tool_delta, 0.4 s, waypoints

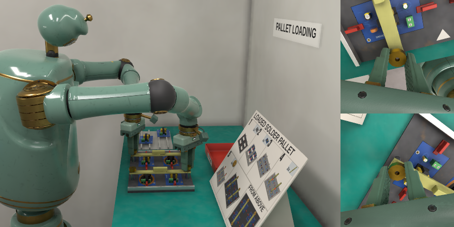R 67 554 1250, 0 100 0, -67 0 -74, 23. L -138 554 1396, 0 100 0, -42 0 -91, 25. Base. Camera 611, 0 28 96, 100 -1 0

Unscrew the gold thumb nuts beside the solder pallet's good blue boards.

R500501501500500396477 L502501499499500396476 B500500500
